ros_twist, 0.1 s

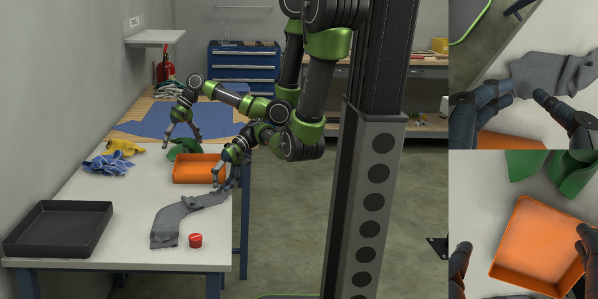R 490 -328 113, 0 1 -100, -87 -50 0, 126, tips 0 -75 145, 12 74 147, -12 74 146. L 334 -98 41, 36 27 -90, 72 54 45, 23, tips 0 21 145, 12 -19 146, -12 -20 146. Base. Camera 319 1194 686, 0 -93 -37, -100 -1 1

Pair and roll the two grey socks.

right_twist: {linear: {x: 0.000, y: 0.000, z: 0.000}, angular: {x: 0.00, y: 0.00, z: 0.00}}
right_gripper: {position: 0.126}
right_thumb: {thumb_x: 0.000, thumb_y: 0.000, thumb_z: 0.000}
right_index: {index_x: 0.000, index_y: 0.000, index_z: 0.000}
right_middle: {middle_x: 0.000, middle_y: 0.000, middle_z: 0.000}
left_twist: {linear: {x: 0.090, y: 0.083, z: 0.039}, angular: {x: -0.17, y: 0.19, z: 0.00}}
left_gripper: {position: 0.020}
left_thumb: {thumb_x: 0.000, thumb_y: -0.009, thumb_z: -0.001}
left_index: {index_x: 0.000, index_y: 0.000, index_z: 0.000}
left_middle: {middle_x: 0.000, middle_y: 0.017, middle_z: -0.005}
cmd_vel: {linear: {x: 0.000, y: 0.000}, angular: {z: 0.00}}
